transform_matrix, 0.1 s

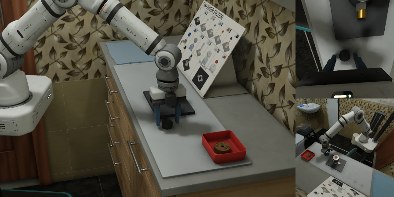R 663 -163 894, 1 0 -100, 95 32 1, 56. Base. Camera 705 -1374 1604, -8 88 -46, 100 9 0
matrix: -0.317 0.948 0.005 0.663 0.948 0.317 0.001 -0.163 -0.001 0.005 -1.000 0.894; gripper: 0.056
base: 0.000 0.000 0.000

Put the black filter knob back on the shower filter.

matrix: -0.317 0.948 0.006 0.662 0.948 0.317 0.001 -0.163 -0.001 0.006 -1.000 0.883
